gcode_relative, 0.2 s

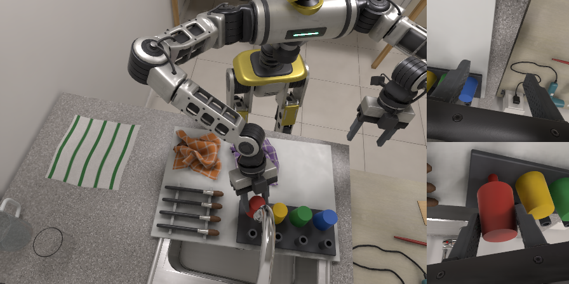R 530 -214 278, 49 10 -87, -20 98 0, 45. L 416 111 353, 24 -10 -97, 35 94 0, 72. Base. Camera 702 -379 1011, -45 10 -89, 16 99 3

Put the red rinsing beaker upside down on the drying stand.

T1 G91 G1 X-0.3 Y-0.1 Z-14.7 A0.0 B0.0 C0.0 S43.3
